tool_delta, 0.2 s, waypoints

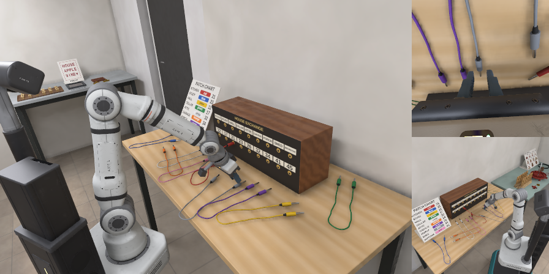R 51 637 931, 39 88 26, -56 -1 83, 24. Base. Camera 682, -5 43 90, 99 11 0

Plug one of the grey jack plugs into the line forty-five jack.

R506498520 B499500500
